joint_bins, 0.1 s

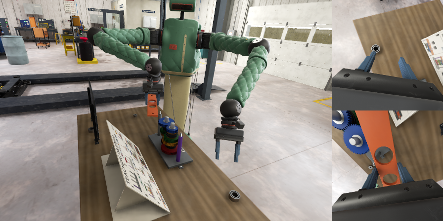R joints 92 32 -103 97 -90 79 51, 799 -66 992, 0 -1 -100, 25 -97 1, 53. L joints 94 32 -124 65 -102 34 49, 1097 322 915, 58 0 -81, 1 -100 0, 65. Torso joints 751. Base. Camera 1712 137 1395, -89 -12 -43, -16 99 6

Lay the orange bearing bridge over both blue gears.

127 119 129 117 129 129 115 94 121 125 131 114 134 124 119 151 128 128 128 128
